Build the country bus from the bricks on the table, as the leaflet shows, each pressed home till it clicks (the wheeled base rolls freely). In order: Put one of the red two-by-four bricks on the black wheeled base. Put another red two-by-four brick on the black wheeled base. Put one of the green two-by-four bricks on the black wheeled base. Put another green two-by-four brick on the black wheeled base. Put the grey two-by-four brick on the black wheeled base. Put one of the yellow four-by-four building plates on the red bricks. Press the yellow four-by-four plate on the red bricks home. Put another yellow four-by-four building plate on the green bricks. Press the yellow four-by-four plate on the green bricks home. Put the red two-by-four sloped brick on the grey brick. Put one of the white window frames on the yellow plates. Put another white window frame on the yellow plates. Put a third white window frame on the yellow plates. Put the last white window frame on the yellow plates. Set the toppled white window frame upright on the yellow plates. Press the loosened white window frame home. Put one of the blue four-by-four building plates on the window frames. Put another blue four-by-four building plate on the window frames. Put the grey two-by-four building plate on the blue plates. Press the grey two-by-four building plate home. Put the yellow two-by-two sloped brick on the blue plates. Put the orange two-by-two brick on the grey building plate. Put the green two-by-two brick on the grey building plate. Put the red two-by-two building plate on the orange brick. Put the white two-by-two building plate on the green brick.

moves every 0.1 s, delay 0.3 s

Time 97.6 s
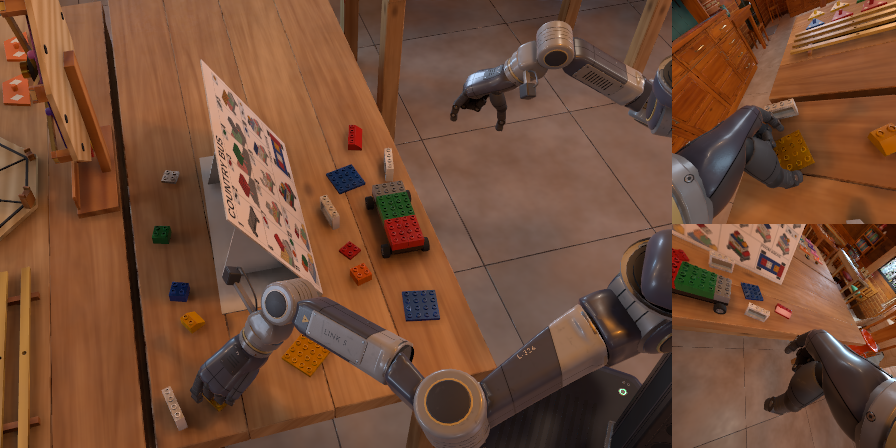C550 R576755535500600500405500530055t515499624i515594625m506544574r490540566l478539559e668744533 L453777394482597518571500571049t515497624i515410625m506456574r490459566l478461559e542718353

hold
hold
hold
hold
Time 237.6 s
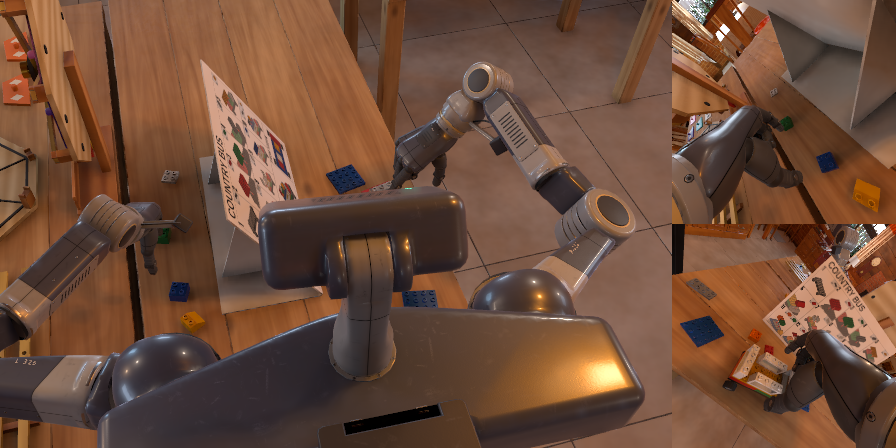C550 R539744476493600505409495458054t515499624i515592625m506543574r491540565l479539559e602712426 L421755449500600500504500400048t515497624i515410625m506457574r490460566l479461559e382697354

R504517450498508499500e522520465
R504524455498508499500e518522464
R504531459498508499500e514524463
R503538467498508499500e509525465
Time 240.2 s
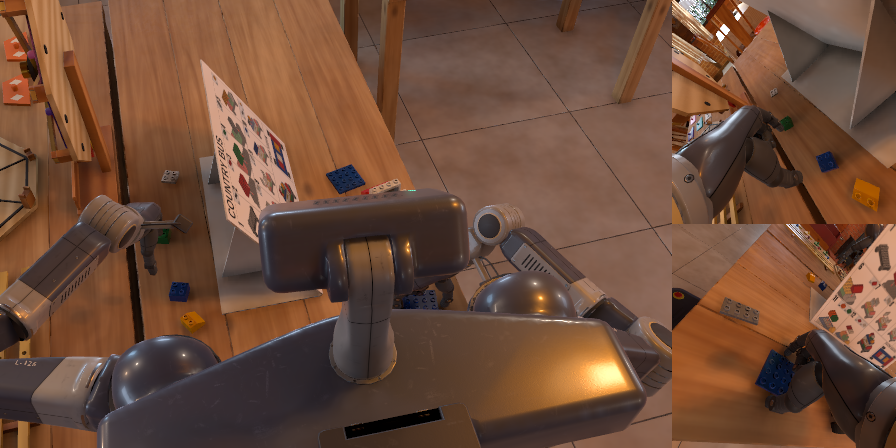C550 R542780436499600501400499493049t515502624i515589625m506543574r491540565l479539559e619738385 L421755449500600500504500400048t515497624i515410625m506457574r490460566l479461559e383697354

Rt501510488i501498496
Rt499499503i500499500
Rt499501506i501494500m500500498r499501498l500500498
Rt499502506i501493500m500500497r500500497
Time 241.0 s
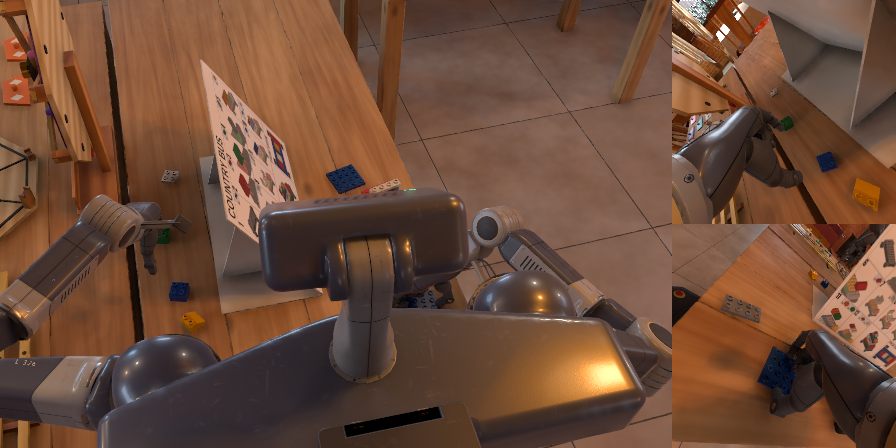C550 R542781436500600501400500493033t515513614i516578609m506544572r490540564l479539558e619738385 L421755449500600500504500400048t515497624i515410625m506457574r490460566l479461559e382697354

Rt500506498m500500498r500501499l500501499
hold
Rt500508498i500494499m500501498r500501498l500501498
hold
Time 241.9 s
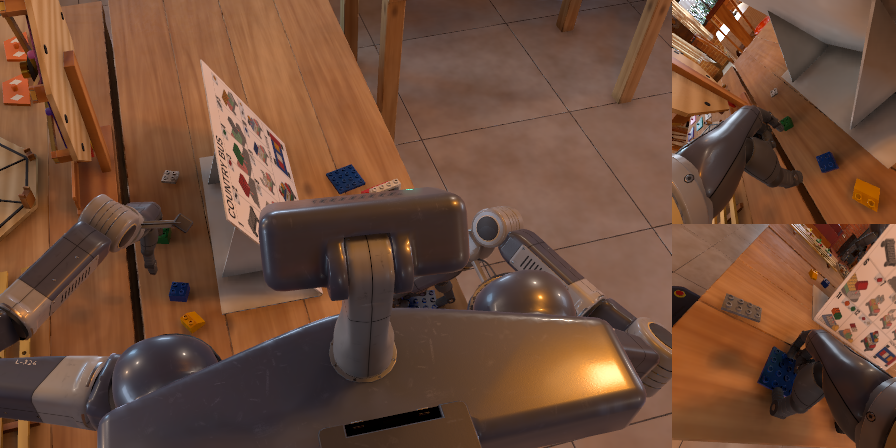C550 R542782436500600501400501493034t515513611i516577607m506545566r490542558l478541553e619738385 L421755449500600500504500400048t515497624i515410625m506457574r490460566l479461559e383697354

R500497499
R500493499
R500485499
R500477500500498500500
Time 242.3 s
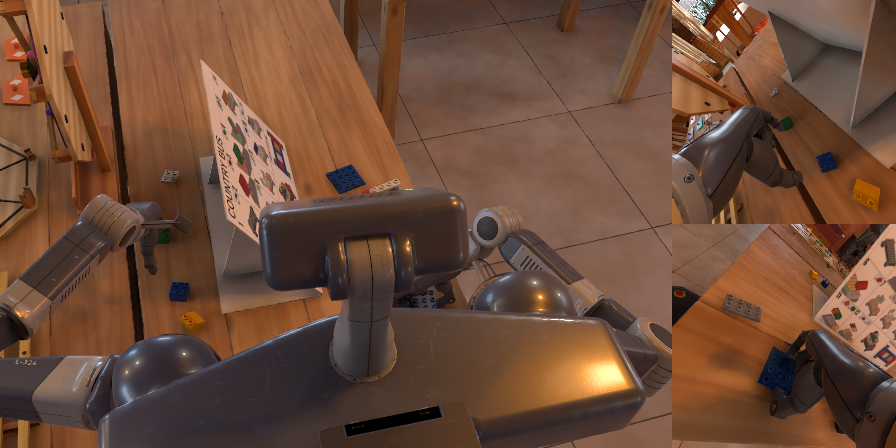C550 R542782436500600500400500493034t515512611i516577607m506545563r490543557l478541551e619738385 L421755449500600500504500400048t515497624i515410625m506457574r490460566l479461559e383697354

R500466502500495500500e504482519
R499457507500492500500e504476527
R498452514499490500500e499473536
R497453522499490500500e493471541
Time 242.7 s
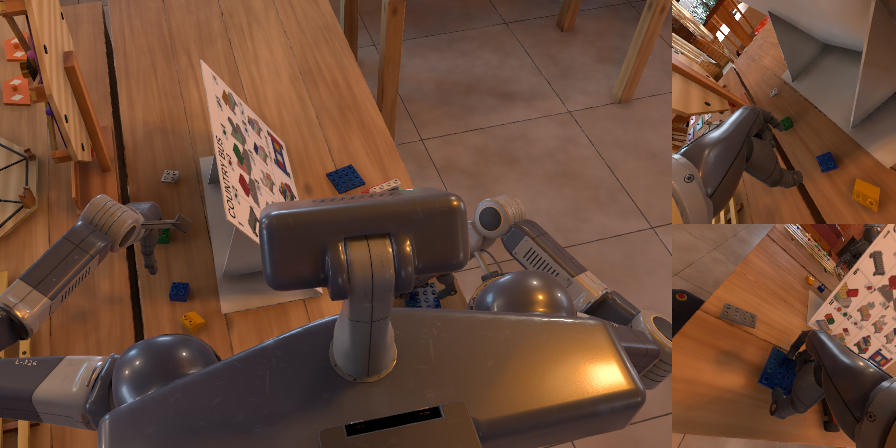C550 R542772437500600501401500490034t515512611i516577607m506545563r490543557l478541551e621734389 L421755449500600500504500400048t515497624i515410625m506457574r490460566l479461559e383697354

R495458533500490500500e487471544
R493466541500490501500e480472545
R491476547500489501500e473474545
R492487549500490500500
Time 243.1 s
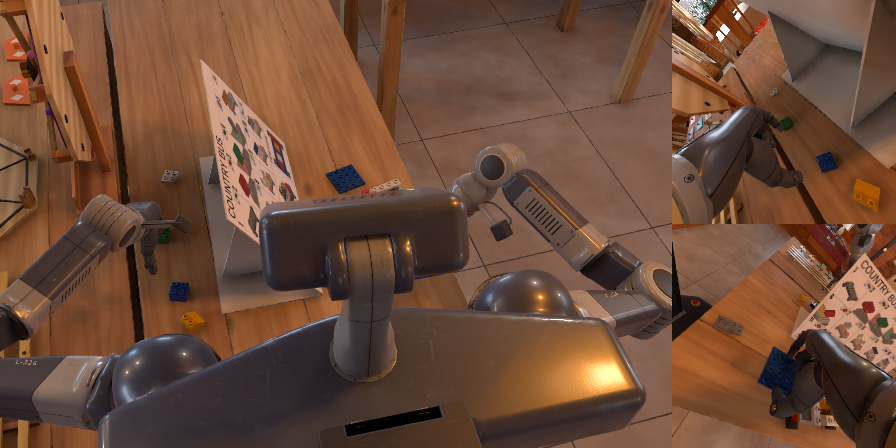C550 R541754444500600500403500477034t515512611i516577607m506545563r490543557l478541551e620724401 L421755449500600500504500400048t515497624i515410625m506457574r490460566l479461559e383697354

R493505541500490500500
R495520530500491500500
R498524516501493500500
R500519505501496500500
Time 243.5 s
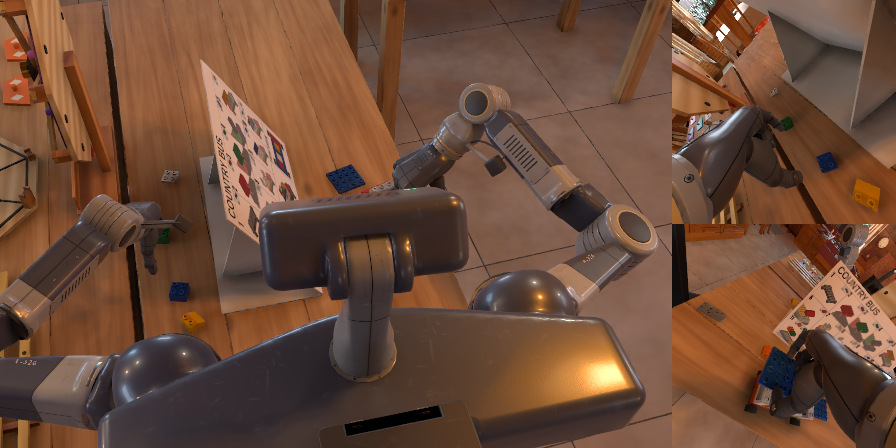C550 R538745465499600499408499462034t515512611i516577607m506545563r490543557l478541551e609714420 L421755449500600500504500400048t515497624i515410625m506457574r490460566l479461559e382697354

R501510500501498499500
R501503499
hold
hold
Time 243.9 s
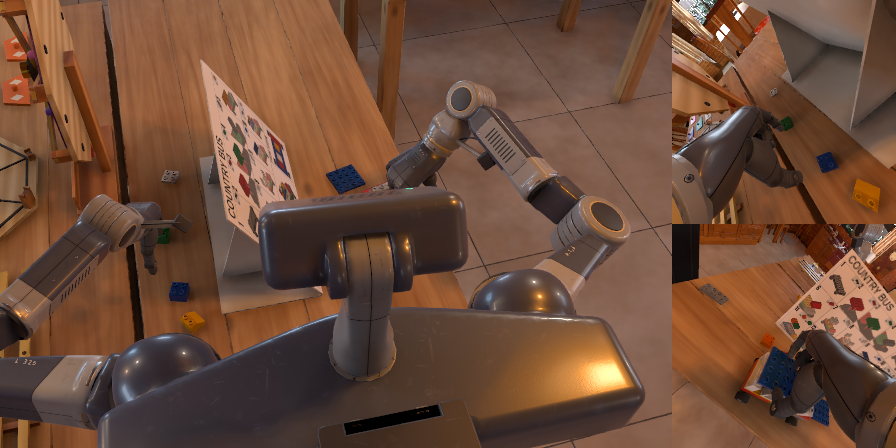C550 R537754471499600499411499453034t515512611i516577607m506545563r490543557l478541551e601716425 L421755449500600500504500400048t515497624i515410625m506457574r490460566l479461559e382697354

R500503500501502499500
R500506500502503497500
R501505500e501497500
R501502499
R501502499500501500500
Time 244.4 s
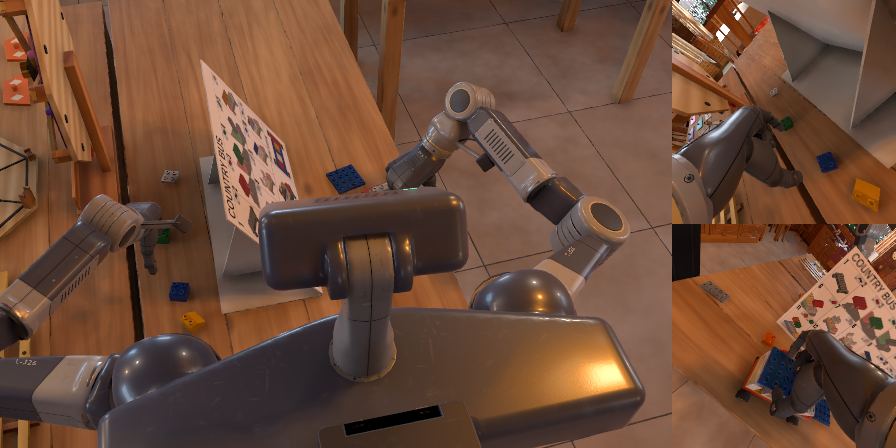C550 R537755471501600500411501454034t515512611i516577607m506545563r490543557l478541551e601716425 L421755449500600500504500400048t515497624i515410625m506457574r490460566l479461559e382697354

R500504499
R500507499
R501511499
R501514499
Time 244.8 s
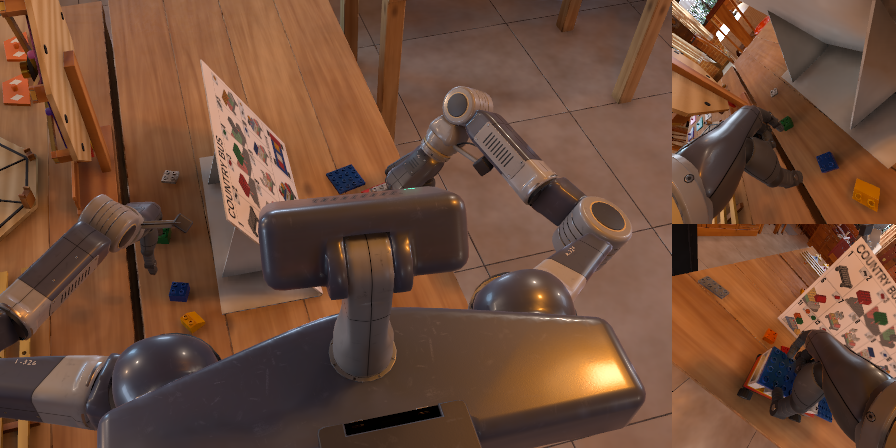C550 R537757471503600501410503456034t515512611i516577607m506545563r490543557l478541551e602716425 L421755449500600500504500400048t515497624i515410625m506457574r490460566l479461559e382697354

R501515500500500499500
R501513500501500496500
R501512499502500494500
R501511499503499493500
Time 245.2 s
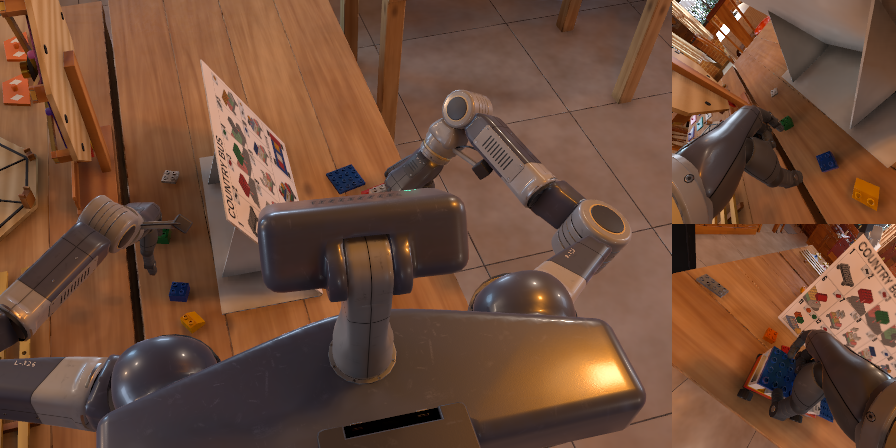C550 R537758471503600502410503456034t515511610i516576605m506545563r490543557l478541551e602717425 L421755448500600500504500400048t515497624i515410625m506457574r490460566l479461559e382697354

R502509499502499494500
R503505500500500499500i500494502r500501499
R504501500498500503500
R503500500498500503500
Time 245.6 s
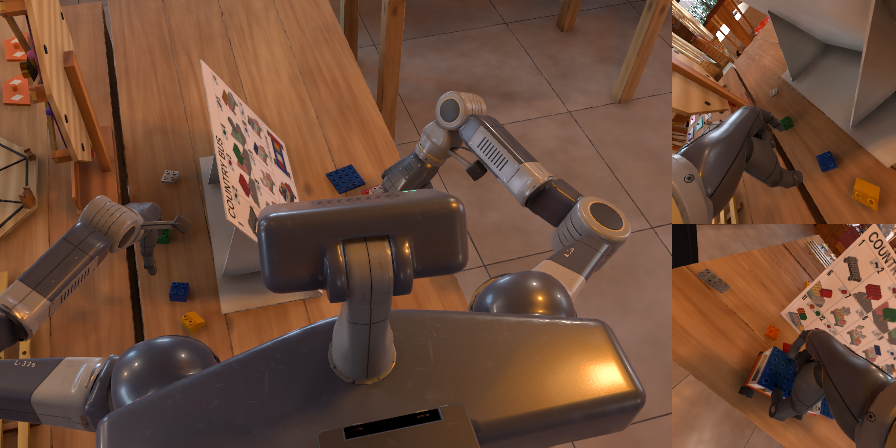C550 R536759471509599506411511457035t516510611i517575603m506545563r490543557l478541551e601715426 L421755448500600500504500400048t515497624i515410625m506457574r490460566l479461559e383697354

hold
hold
hold
hold
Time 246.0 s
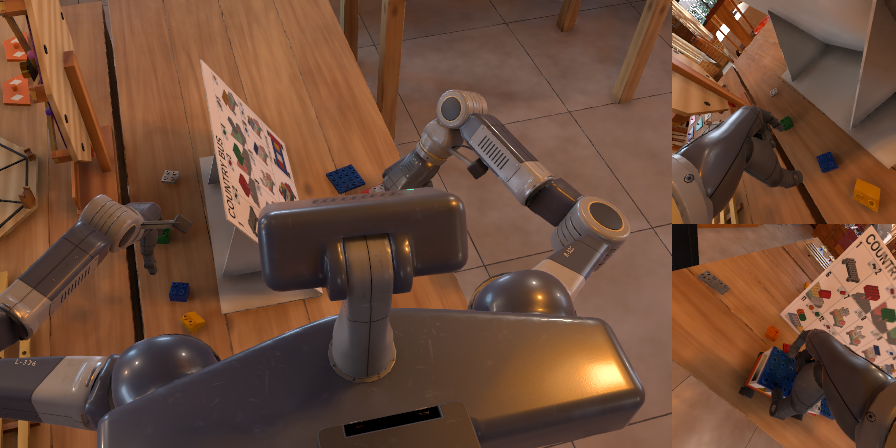C550 R537758472507600503410508457034t515512611i516577606m506545563r490543556l478541551e601716425 L421755449500600500504500400048t515497624i515410625m506457574r490460566l479461559e383697354

Ri501492499l500501500
Rt500505500i500496500
R502500499t499500500i500499500l500499500
Rt500498502i500501501l500499500
Rt500497504i499503504
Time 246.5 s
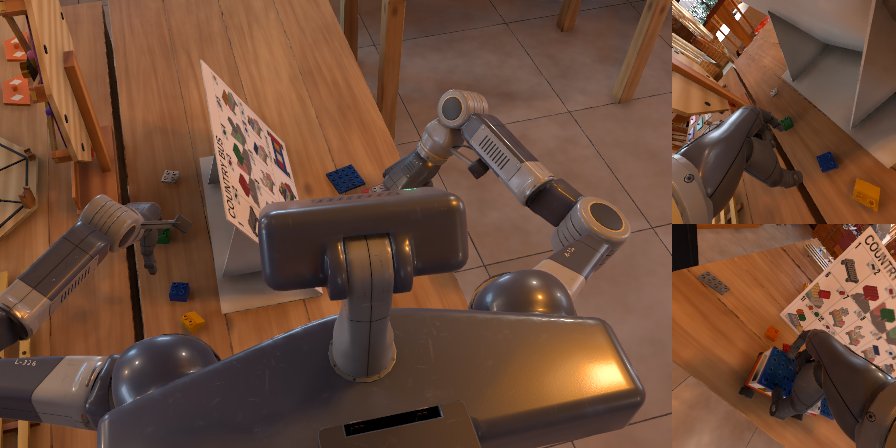C550 R537758472507600503410508457034t515512611i516577606m506545563r490543556l478542551e601716425 L421755449500600500504500400048t515497624i515410625m506457574r490460566l479461559e382697354

R501499500t499496506i499504506
R501496499t500495508i499508513m500499503r500499502l501500501
R500492499t500495508i499513518m500500506r500498506l502498503e500493502
R500486499t502498506i501509516m500499507r500499504l501498505e500489503
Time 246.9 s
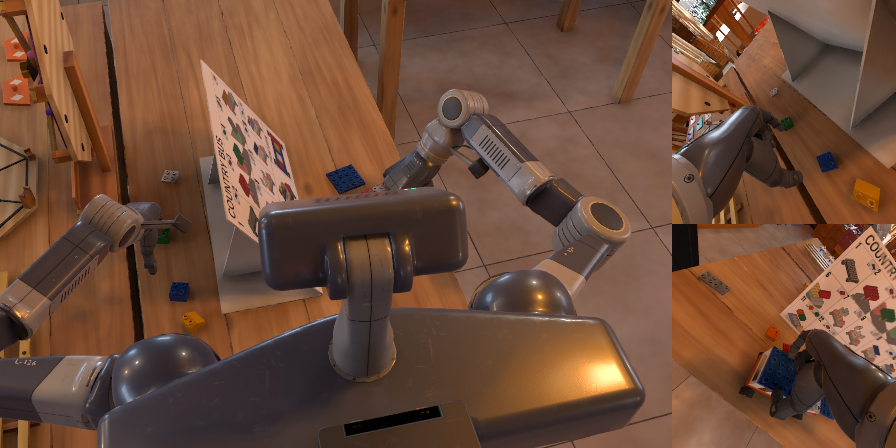C550 R537758471507600504410508457036t515510614i516577607m506545563r490543556l477541551e602716425 L421755449500600500504500400048t515497624i515410625m506457574r490460566l479461559e382697354

R500480499500501499500i501507509m500500506r500497504l500499503e500488503
R499470500500503500500t502500501i501504501m500500505r500498504l500500502e500484504
R499458501500507500500t501499500i499503498m500500503r500499505l501500502
R499453502500512500500t500498500m500500502l501500502
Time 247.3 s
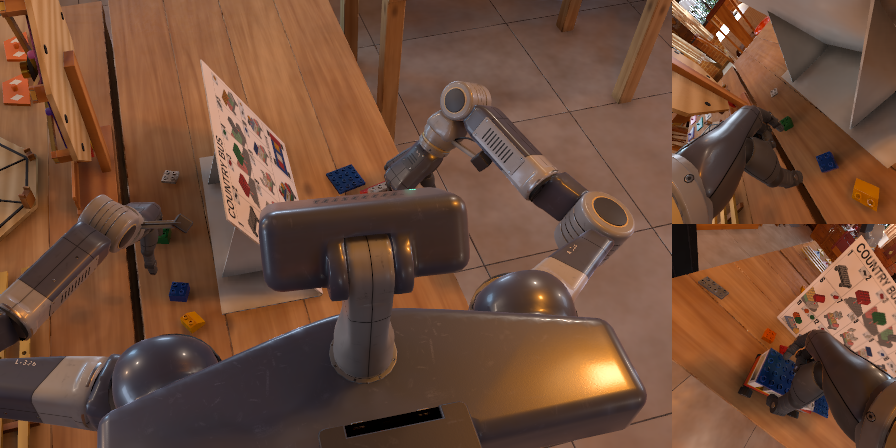C550 R537753471507600504410508457046t515504623i515585626m506544569r490542561l479539554e602712426 L421755449500600500504500400048t515497624i515410625m506457574r490460566l479461559e383697354

R496452505500516501500t498499500
R494453509500518501500l500500502e498474504 Le499500502
R490457515500518501500t499500500e492473507
R485463523500518501500e484475510
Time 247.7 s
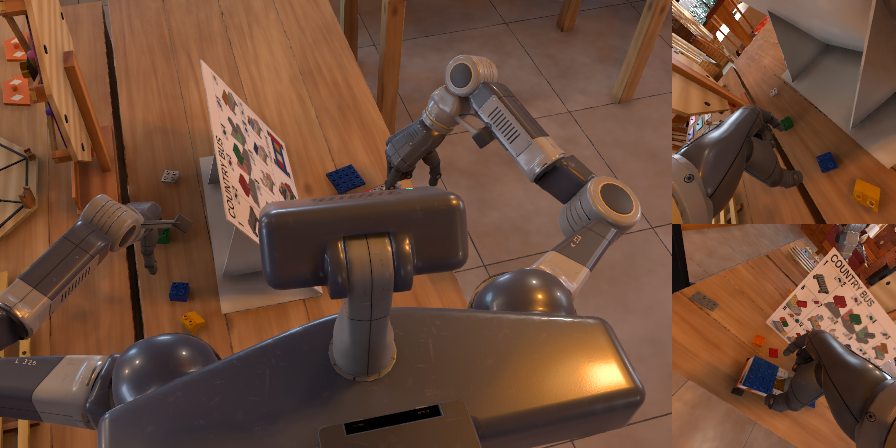C550 R537737473508600503406508467048t516504624i515589626m506544574r490540566l479539557e603705427 L421755449500600500504500400048t515497624i515410625m506457574r490460566l479461559e382697354

R480475530500518501500e477480513
R476489535500518501500e473486514
R475501537501518501500
R476512537501518501500
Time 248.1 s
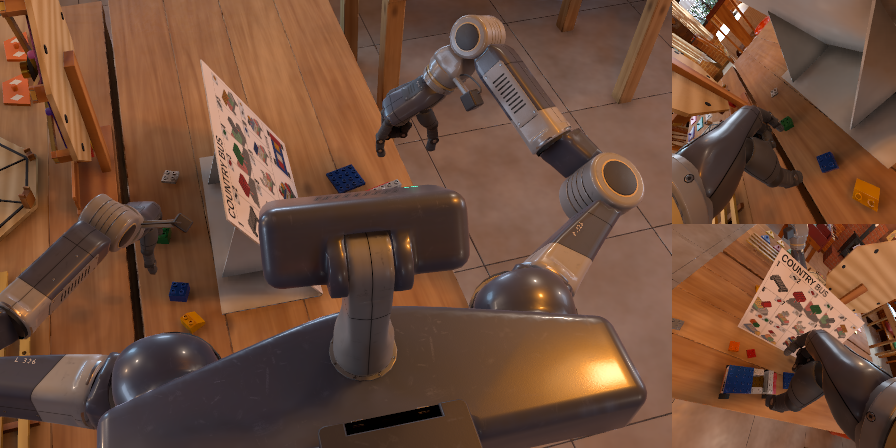C550 R532718479506600500400506493049t515503624i515590626m506544574r490540566l478539559e600694429 L421755449500600500504500400048t515497624i515410625m506457574r490460566l479461559e382696354

R478522535501518501500
R479528533501518501500
R481533529502519501500e483510506
R484537525502519501500
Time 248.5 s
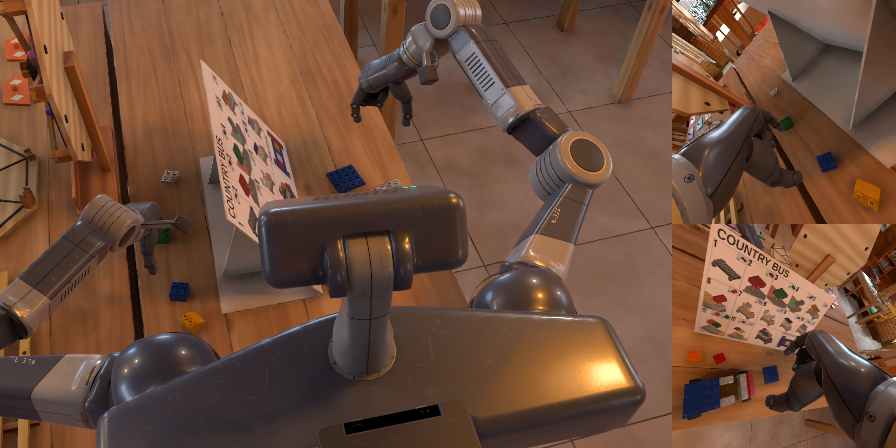C550 R521718496505600498402505520049t515503624i515590626m506544574r490540566l478539559e588690435 L421755449500600500504500400048t515497624i515410625m506457574r490460566l479461559e383696354

R487541521502518501500
R489544517501518501500
R491546514501518501500
R494548510502518501500e495520501
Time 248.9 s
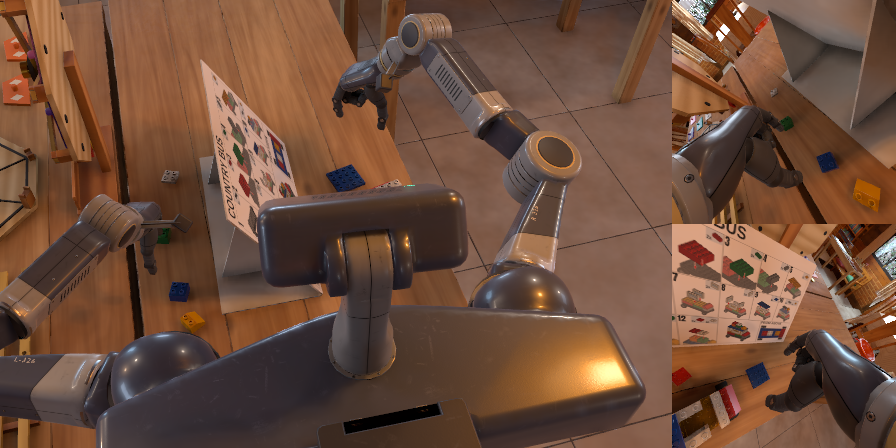C550 R512733510503600498413503550049t515503624i515590626m506544574r490540566l478539559e578696439 L421755449500600500504500400048t515497624i515410625m506457574r490460566l479461559e382696354

R495549506502518501500e497517500
R497549504502518501500
R498545502502517500500
R499540500501515500500
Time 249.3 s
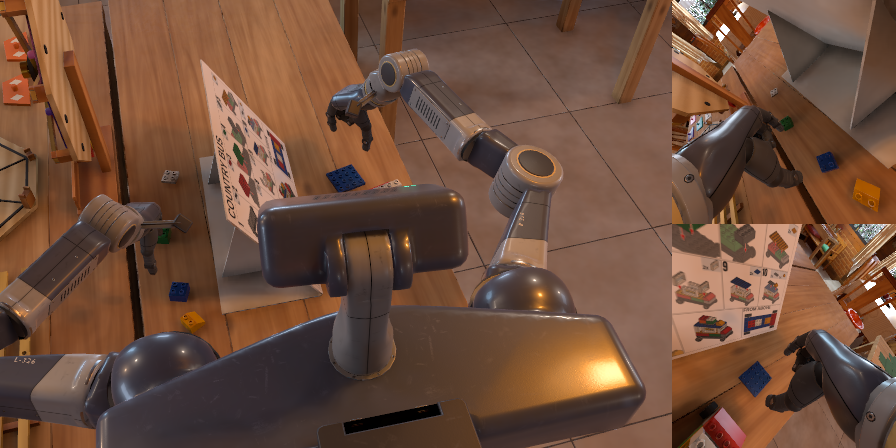C550 R508751516501600498428502569049t515503624i515590626m506544574r490540566l478539559e576703439 L421755449500600500504500400048t515497624i515410625m506457574r490460566l479461559e382696354

R500531500501511501500
R501522499501506501500
R501513499e495504501
R501505499
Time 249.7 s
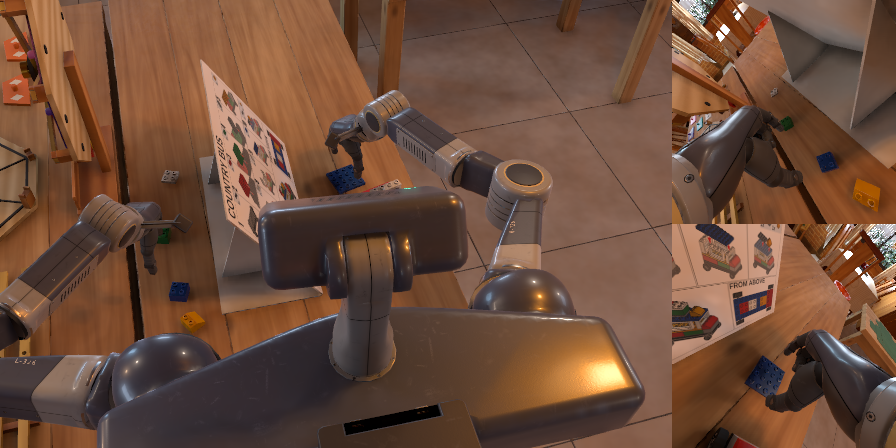C550 R507770518500600500447501585049t515503624i515590626m506544574r490540566l478539559e574710439 L421755449500600500504500400048t515497624i515410625m506457574r490460566l479461559e382697354

hold
hold
hold
R500506498500501499500
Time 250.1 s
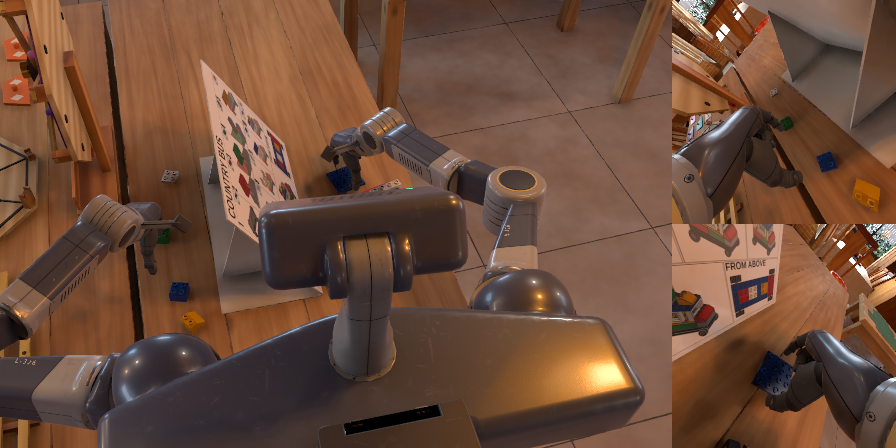C550 R507777518500600500452500588049t515503624i515590626m506544574r490540566l478539559e573712438 L421755449500600500504500400048t515497624i515410625m506457574r490460566l479461559e382697354

R499512497
R499512498500501500500
R501508499
hold
Ri500502500
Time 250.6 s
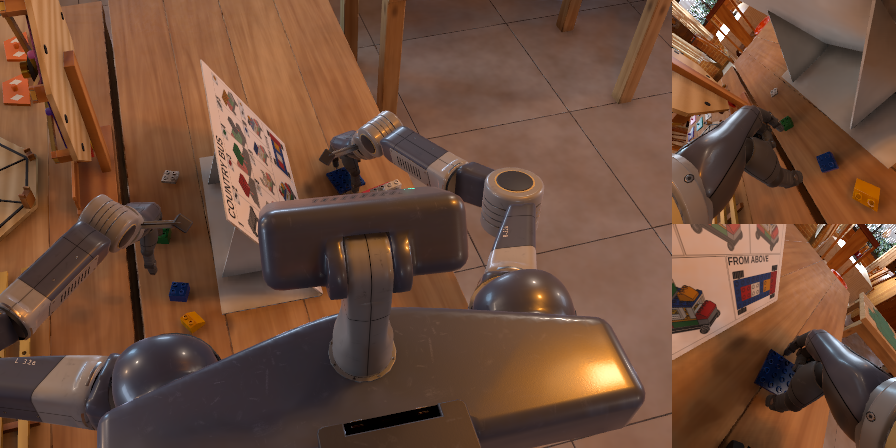C550 R507780517500600500453500588049t515503624i515590626m506544574r490540566l478539559e572713438 L421755449500600500504500400048t515497624i515410625m506457574r490460566l479461559e382697354

hold
Rt501501500
Rt501502499i500499496
Rt502507494i501489482
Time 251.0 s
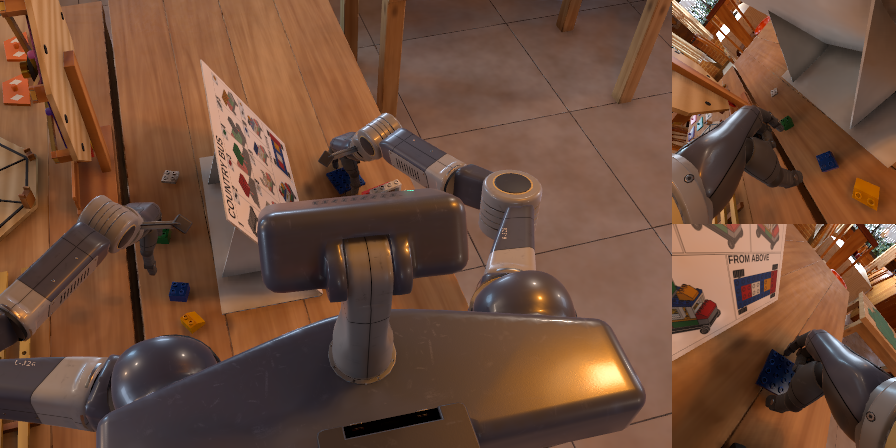C550 R507780518500600501453499588049t514503624i515589626m506544574r490540566l478539559e572714438 L421755448500600500504500400048t515497624i515410625m506457574r490460566l479461559e382697354

R501508498t502513485
Rt501513484i501491488
Rt500509490i499500499
R501499499t499499505i500498501r500500499
R501499499500500500500t499500507i501494500m500500497r500500497l501501498
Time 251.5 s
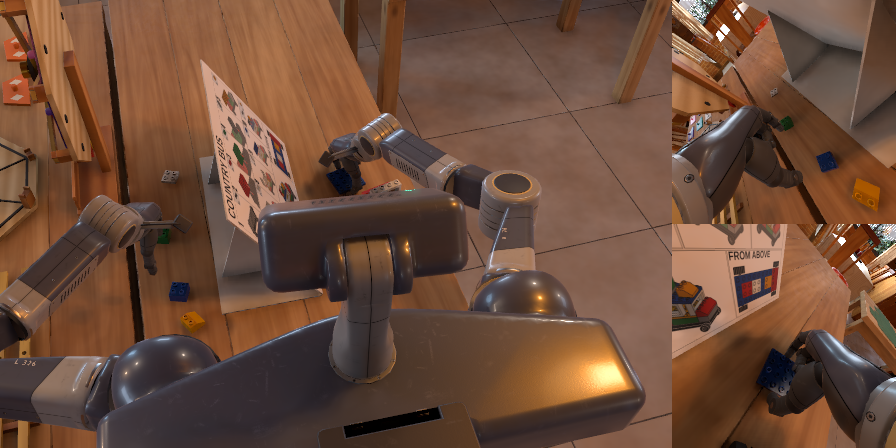C550 R507781517501600499453501588036t516510618i516578611m506544574r490540566l478539559e572714438 L421755449500600500504500400048t515497624i515410625m506457574r490460566l479461559e383697354

Rt499501506i501493499
Rt500504498i501494496m500500497r500500497l501500497
Rm500500497r500500497l500500498
Rm500500497l500500498
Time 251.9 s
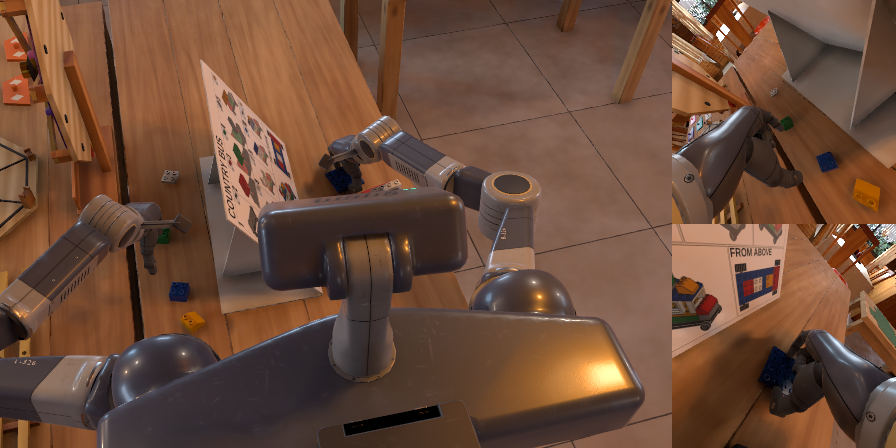C550 R507782518500600500453500588034t516513614i516579610m506544573r490540565l479539559e572714438 L421755449500600500504500400048t515497624i515410625m506457574r490460566l479461559e382697354

Rt500506498m500500497r500501498l500501498
hold
hold
hold
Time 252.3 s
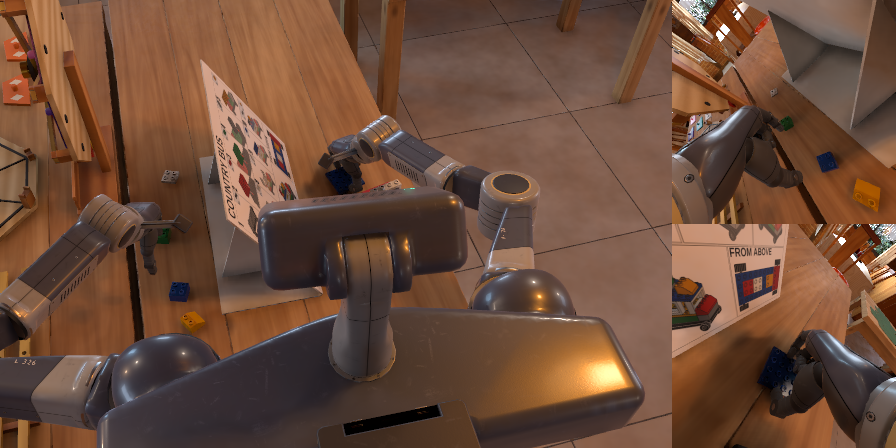C550 R507782518500600500453500588033t515512613i516577607m506544569r490540561l479540555e572714438 L421755449500600500504500400048t515497624i515410625m506457574r490460566l479461559e382697354

Rt501507499i501494499m500500499r500501499
hold
Rt501508499i501493499m500501498r500501498l500500499
Rt500509498i501492498m500501498r500501498l500501498
R501497499
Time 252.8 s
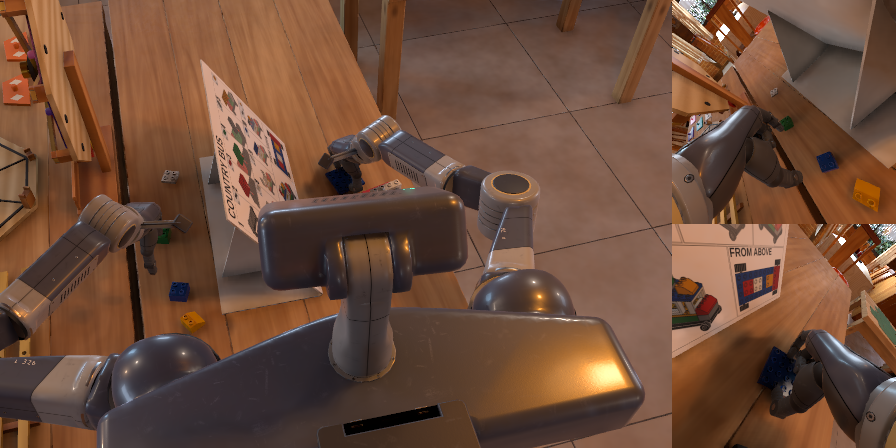C550 R507782518501600500453500588033t515512612i516577607m506544567r490541560l479541554e572714438 L421755449500600500504500400048t515497624i515410625m506457574r490460566l479461559e382697354

R501493499t500510498i501491498m500500498r500501498l500501498
R501488499
R501485499500498500500
R501482499500494500500
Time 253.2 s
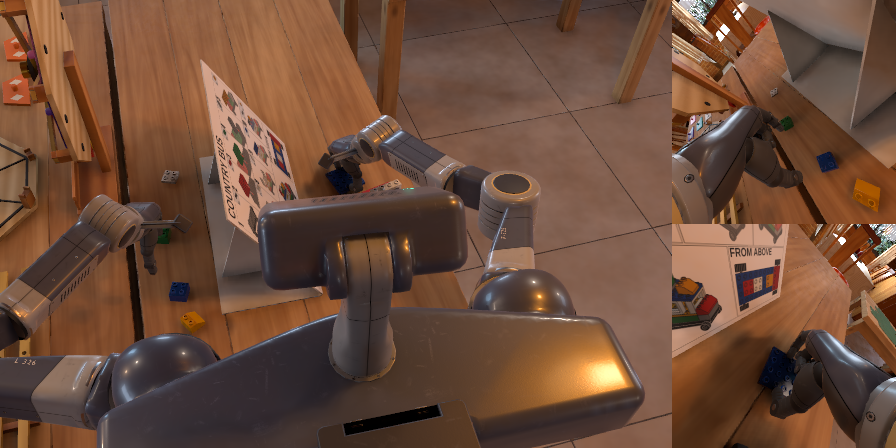C550 R507781517501600500453500588033t515513612i516577607m506545565r490542558l478542552e572714438 L421755449500600500504500400048t515497624i515410625m506457574r490460566l479461559e382697354

R501480499500490500500
R501476498500486500500
R501473498500484500500e501493501
R502470497500483501500e500490503
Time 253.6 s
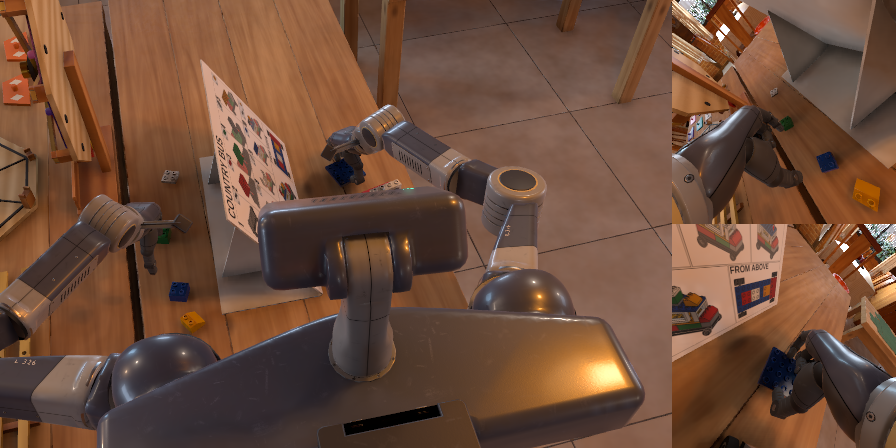C550 R507775517501600500448500585033t514512612i516577607m506545563r490543557l478542551e573712438 L421755449500600500504500400048t515497624i515410625m506457574r490460566l479461559e382697354

R503469497500482501500
R503469496500482500500
R503470495500482500500t502510498m500500499r499500499
R504470493500482500500
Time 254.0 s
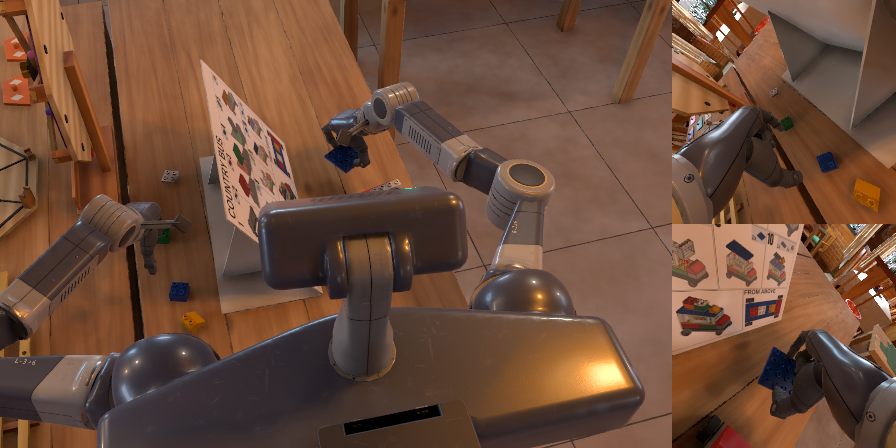C550 R507763517500600500429500570033t514512612i516577607m506545563r490543557l478542551e575709439 L421755449500600500504500400048t515497624i515410625m506457574r490460566l479461559e382697354

R506470491500482500500
R508472488500482500500
R510475486499482500500
R514481482499482500500
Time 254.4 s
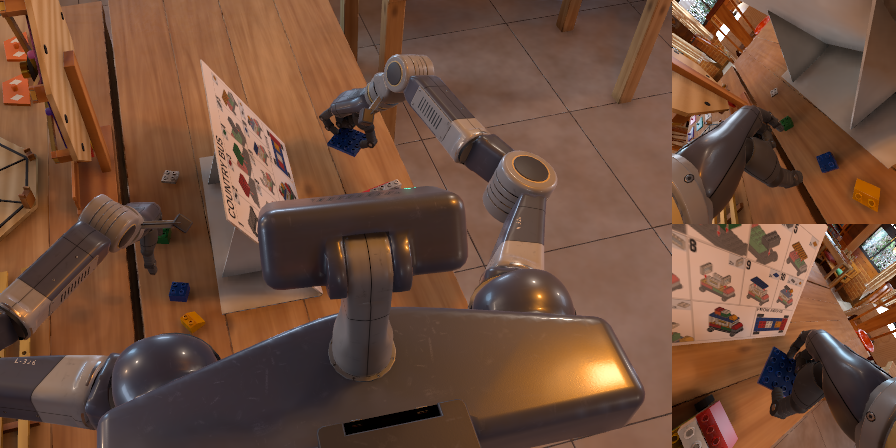C550 R509750515500600501412500548033t515512612i516577607m506545563r490543556l478542551e574705439 L421755449500600500504500400048t515497624i515410625m506457574r490460566l479461559e382697354

R516486478500482500500e512493498
R518494476500483500500
R518500474499483500500
R518506474499482500500
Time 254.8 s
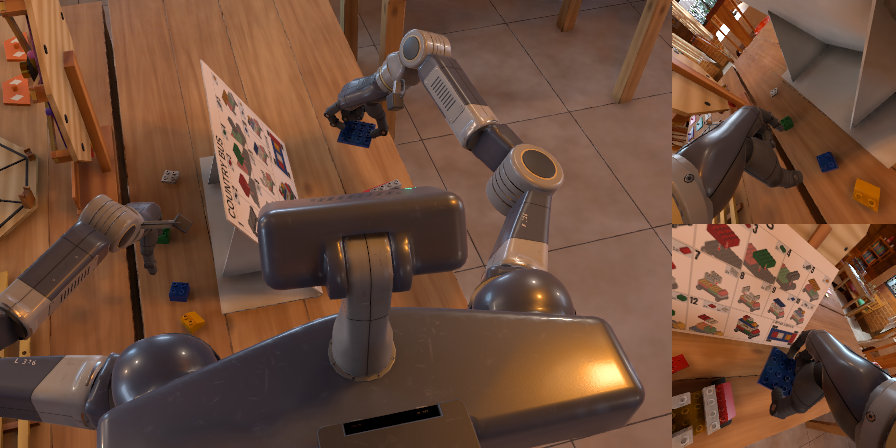C550 R514739507500600501402500519033t515512612i516577607m506545563r489543556l478542551e578701439 L421755449500600500504500400048t515497624i515410625m506457574r490460566l479461559e382697354

R517509475500482500500
R516512477500482500500
R516514478499482500500
R514514480499482500500
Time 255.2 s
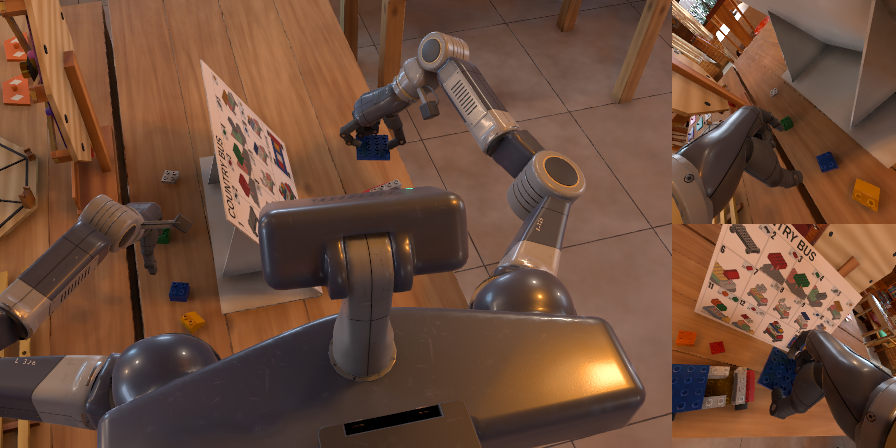C550 R521741498500600501400500496033t515512612i516577607m506545563r489543556l478542551e584703437 L421755449500600500504500400048t515497624i515410625m506457574r490460566l479461559e382697354

R511514483499483500500
R508513487499485500500e497501501
R506513490500487499500e495500503
R504510494500491499500
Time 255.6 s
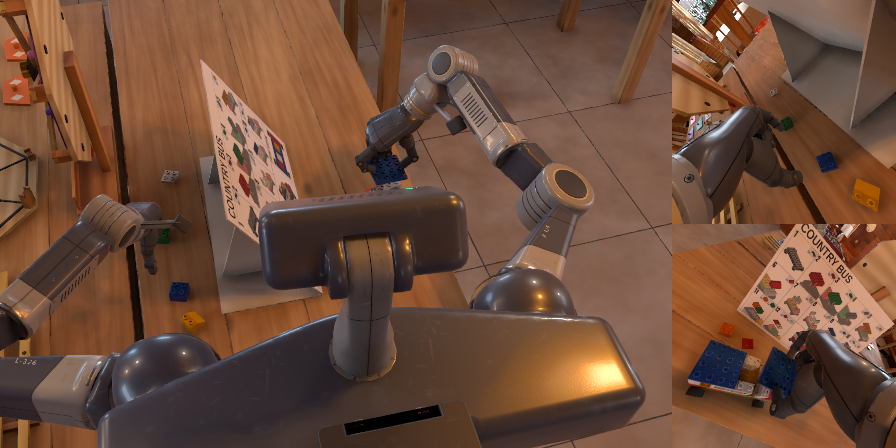C550 R527747489499600500405499469033t515512612i516577607m506545563r489543556l478542551e588707435 L421755449500600500504500400048t515497624i515410625m506457574r490460566l479461559e382697354

R502509497500496500500
R501505499500498500500
R501501499
hold
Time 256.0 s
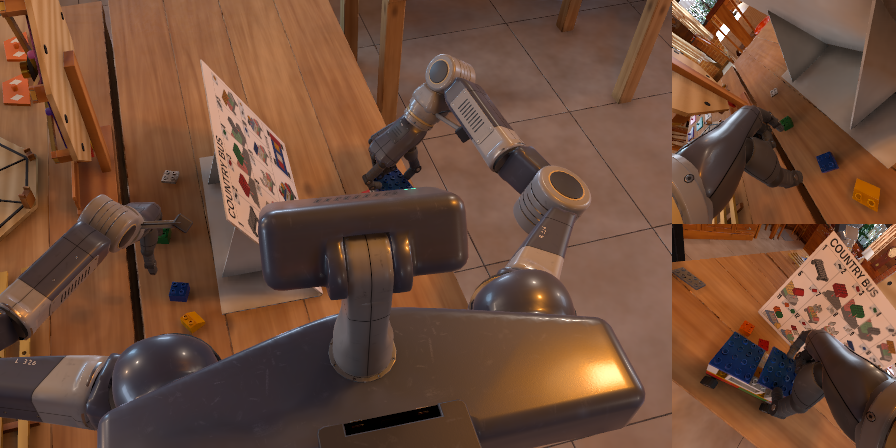C550 R529752486500600500411500454033t515512612i516577607m506545563r489543556l478542551e587709435 L421755449500600500504500400048t515497624i515410625m506457574r490460566l479461559e382697354

hold
R501502499501503498500
R501504498502504496500
R501505498501503497500
R501505499
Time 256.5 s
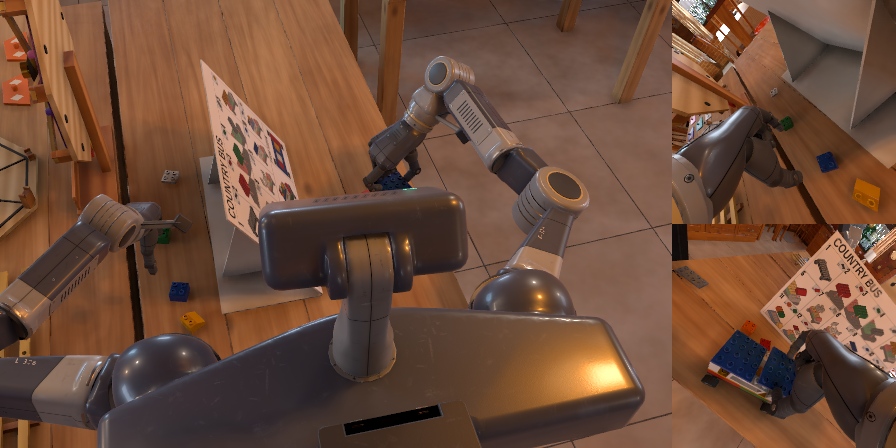C550 R529753486500600500412500453033t515512612i516577607m506545563r489543556l478542551e586709435 L421755449500600500504500400048t515497624i515410625m506457574r490460566l479461559e382697354

R501505499
R500504498
R501502497
R501501497
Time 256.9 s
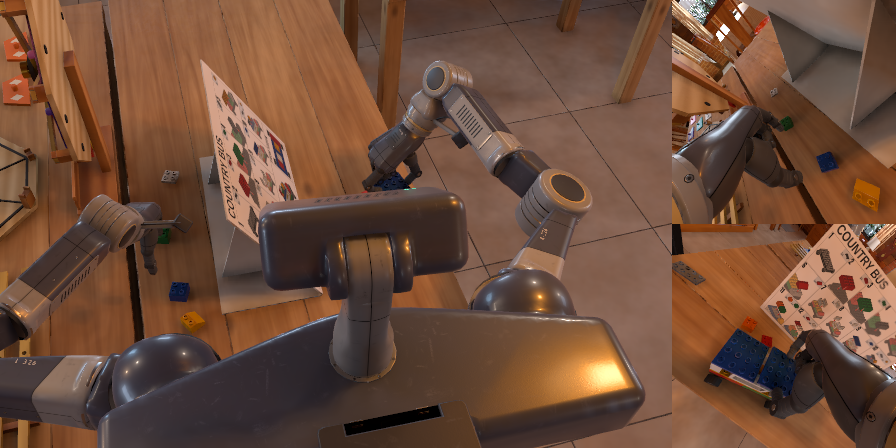C550 R530755486504600501410504457033t515512612i516577607m506545563r489543556l478542551e588710434 L421755449500600500504500400048t515497624i515410625m506457574r490460566l479461559e382697354

R501502498
R501504499
R501507500
R501511500
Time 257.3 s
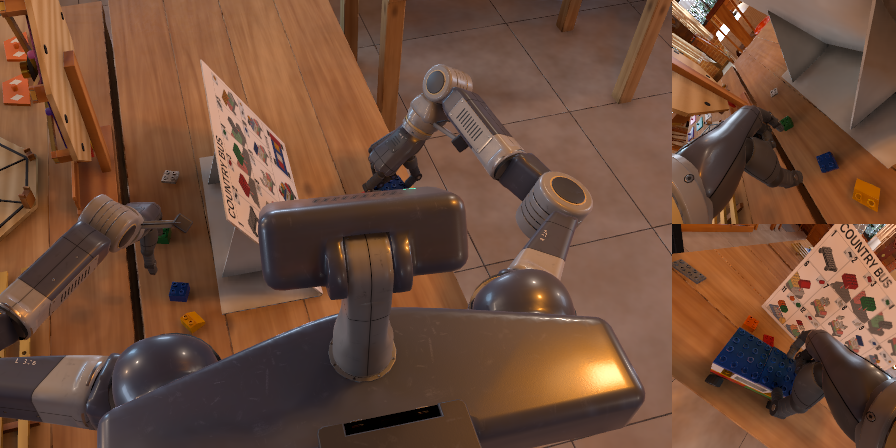C550 R530757485504600501410504457033t515512612i516577607m506545563r489543556l478542551e588711434 L421755449500600500504500400048t515497624i515410625m506457574r490460566l479461559e382697354

R501514500
R501515500500500499500
R502514499501500496500
R502513499502500493500
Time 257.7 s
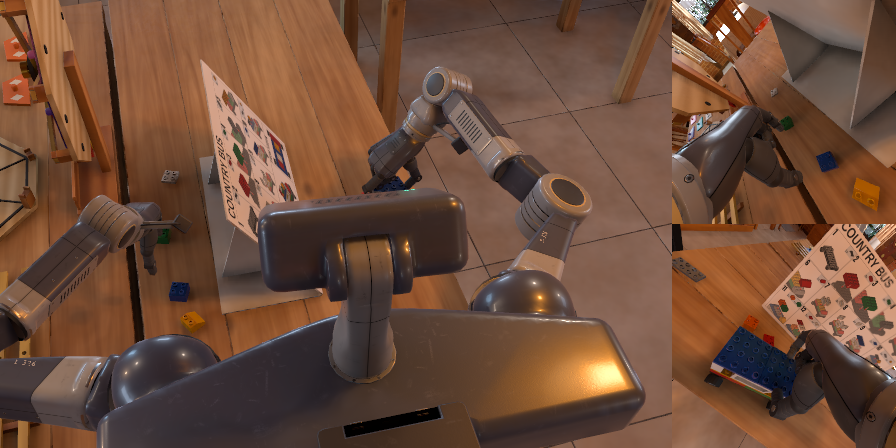C550 R529758485503600501410504457034t515511611i516576606m506545563r489543556l478542551e588712434 L421755448500600500504500400048t515497624i515410625m506457574r490460566l479461559e382697354

R501511499503499493500
R502509499503500494500
R503505500500500498500
R504501501498500503500e500500500
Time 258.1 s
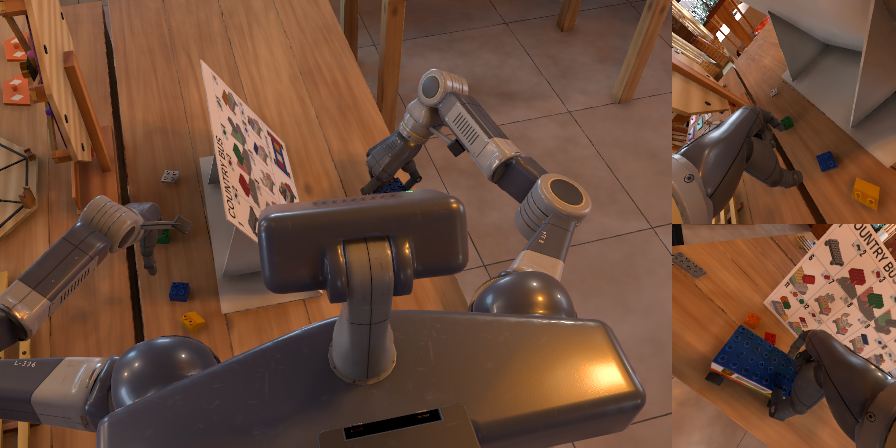C550 R529759485508600504410509457035t516510611i517576604m506545563r489543556l478542551e587712434 L421755448500600500504500400048t515497624i515410625m506457574r490460566l479461559e383697354

R504500501e501499500
R503501500500500501500e500498501
Re499499501
hold
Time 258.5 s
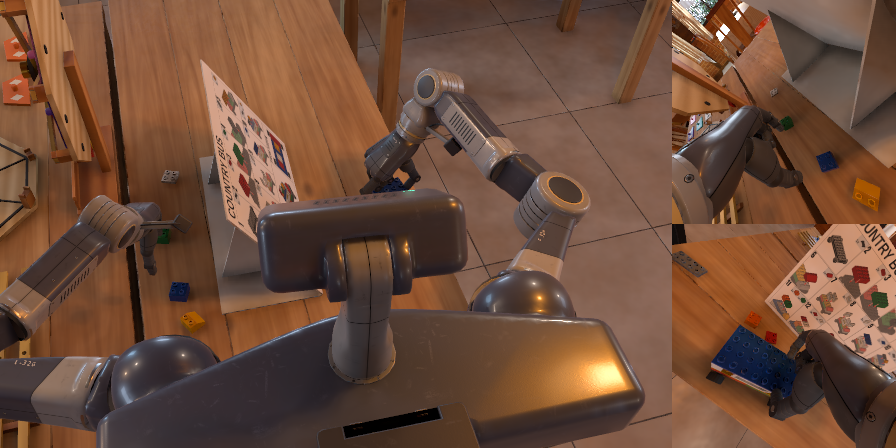C550 R529758485509600504410510457034t516511612i517575605m506545563r489543556l478542551e587711434 L421755449500600500504500400048t515497624i515410625m506457574r490460566l479461559e383697354

R502502499
hold
hold
R502501499500500499500t500509499i501493499
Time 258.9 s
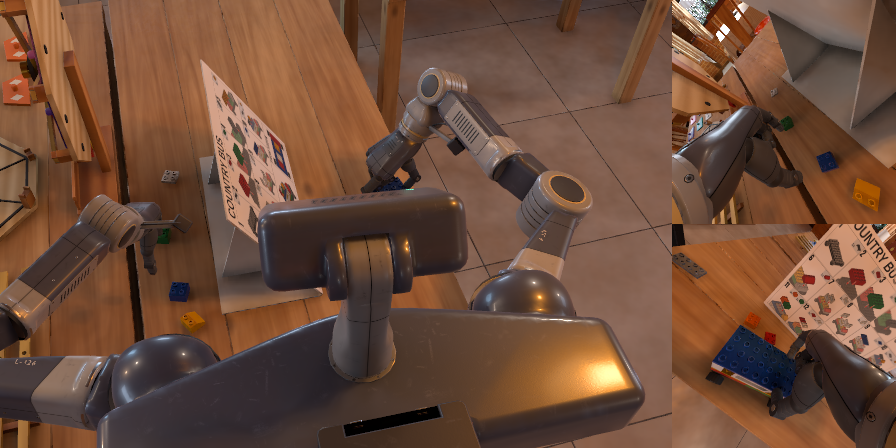C550 R529758485507600503410508457034t516511612i516576606m506545563r489543556l478542551e588711434 L421755449500600500504500400048t515497624i515410625m506457574r490460566l479461559e382697354

R502500499t500504500i500497500
Rt500499501i500501500
R502499500t500498502i500502501
R502497500t500497504i499503503
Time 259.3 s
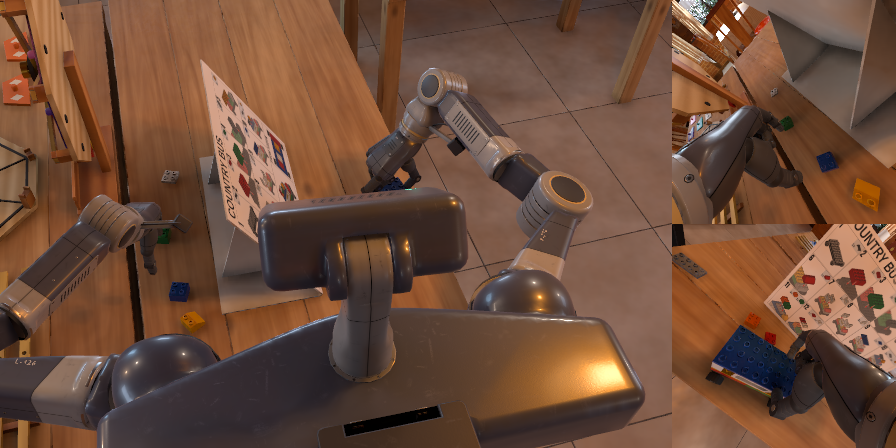C550 R529758485507600503410508457034t515511612i516576606m506545563r489543556l478542551e588711434 L421755449500600500504500400048t515497624i515410625m506457574r490460566l479461559e382697354

R501493499t500495507i499504506
R500484499t500494509i499511517m500499504r500500503l501498502
R500477499t502495508i500511516m500498507r500499504l500499503
R500483499t501499504i500506509m500499509r501497505l501498506
